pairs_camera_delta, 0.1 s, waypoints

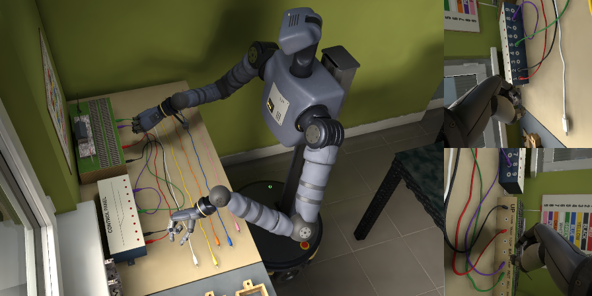R -353 -84 1782, -71 16 69, -50 57 -65, 7, tips 15 31 124, 15 63 125, 7 43 74, -10 40 66, -21 39 60. L -153 314 1464, -28 96 10, 92 29 -26, 9, tips 15 -30 124, 16 -64 126, 6 -44 74, -10 -40 66, -21 -39 59. Base. Camera 1413, 5 -65 -76

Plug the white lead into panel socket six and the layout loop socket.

R: position x=+3 y=-28 z=+30 rotation rx=-1.2 ry=+9.1 rz=+8.6 grip=+1 thumb thumb_x=+0 thumb_y=+0 thumb_z=+0 index index_x=+0 index_y=+0 index_z=+0 middle middle_x=+0 middle_y=+0 middle_z=-1 ring ring_x=+0 ring_y=+0 ring_z=-2 little little_x=+0 little_y=+0 little_z=+0 | L: position x=+17 y=+13 z=+2 rotation rx=+4.1 ry=-8.2 rz=-9.0 grip=+1 thumb thumb_x=+0 thumb_y=+0 thumb_z=+0 index index_x=-1 index_y=-1 index_z=+0 middle middle_x=-1 middle_y=+0 middle_z=+0 ring ring_x=+0 ring_y=+0 ring_z=+0 little little_x=+0 little_y=+0 little_z=+0 | base forward=+0 left=+0 turn_left=+0.1
